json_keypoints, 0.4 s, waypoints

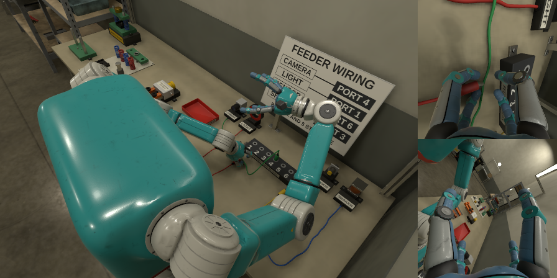R 430 33 416, -39 92 -7, 89 40 24, 126, tips 0 -73 123, 72 0 123, 0 72 123, -72 0 123. L 468 79 22, 53 2 -85, 58 72 38, 38, tips 0 26 123, 26 0 123, 0 -25 123, -26 0 123. Base. Camera -38 -397 902, 38 54 -75, 82 -57 1
{"right": {"points": [477.6, -76.5, 424.4, 365.5, 4.3, 398.7, 494.9, 62.6, 433.6], "thumb": [0.0, -72.6, 123.2], "index": [72.4, 0.0, 123.3], "middle": [0.0, 72.4, 123.3], "ring": [-72.4, 0.0, 123.3]}, "left": {"points": [404.4, 75.8, 123.4, 485.0, 99.4, 32.8, 451.4, 57.6, 10.7], "thumb": [0.0, 26.0, 122.8], "index": [25.9, 0.0, 123.1], "middle": [0.0, -25.5, 123.2], "ring": [-25.8, 0.0, 123.0]}, "base": [0.0, 0.0, 0.000]}

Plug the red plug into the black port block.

{"right": {"points": [477.0, -76.4, 424.8, 365.0, 4.4, 398.9, 494.2, 62.7, 433.9]}, "left": {"points": [345.1, 73.2, 99.2, 449.5, 97.2, 37.8, 424.4, 55.6, 6.3], "index": [25.8, 0.0, 123.1], "middle": [0.0, -25.7, 123.3], "ring": [-25.6, 0.0, 122.8]}, "base": [0.1, 0.0, 0.000]}
